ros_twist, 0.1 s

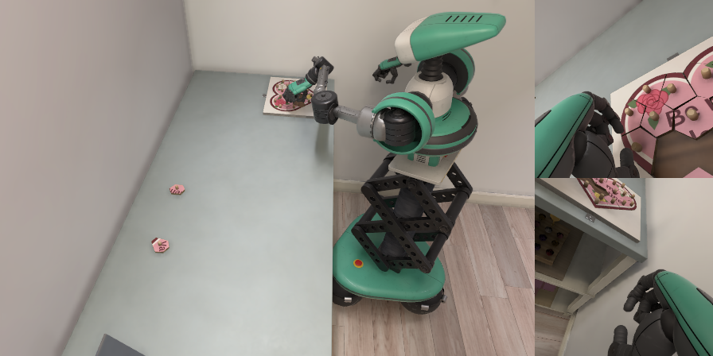R 340 -403 884, 1 -1 -100, 97 25 0, 10, tips 18 29 107, 18 65 108, 6 43 74, -10 40 66, -21 39 59. L 602 -38 865, 5 4 -100, -75 -66 -6, 11, tips 17 -29 106, 17 -65 108, 6 -43 72, -10 -41 62, -22 -40 57. Base. Camera -228 1300 1942, 42 -57 -70, -81 -59 0

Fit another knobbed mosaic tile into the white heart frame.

right_twist: {linear: {x: 0.000, y: 0.000, z: 0.000}, angular: {x: 0.00, y: 0.00, z: 0.00}}
right_gripper: {position: 0.010}
right_thumb: {thumb_x: 0.000, thumb_y: 0.000, thumb_z: 0.000}
right_index: {index_x: 0.000, index_y: 0.000, index_z: 0.000}
right_middle: {middle_x: 0.000, middle_y: 0.000, middle_z: 0.000}
right_ring: {ring_x: 0.000, ring_y: 0.000, ring_z: 0.000}
right_little: {little_x: 0.000, little_y: 0.000, little_z: 0.000}
left_twist: {linear: {x: 0.002, y: 0.004, z: 0.005}, angular: {x: 0.00, y: 0.00, z: 0.00}}
left_gripper: {position: 0.011}
left_thumb: {thumb_x: 0.000, thumb_y: 0.000, thumb_z: 0.000}
left_index: {index_x: 0.000, index_y: 0.000, index_z: 0.000}
left_middle: {middle_x: 0.000, middle_y: 0.000, middle_z: 0.000}
left_ring: {ring_x: -0.005, ring_y: 0.000, ring_z: 0.015}
left_little: {little_x: 0.000, little_y: 0.000, little_z: 0.000}
cmd_vel: {linear: {x: 0.000, y: 0.000}, angular: {z: 0.00}}
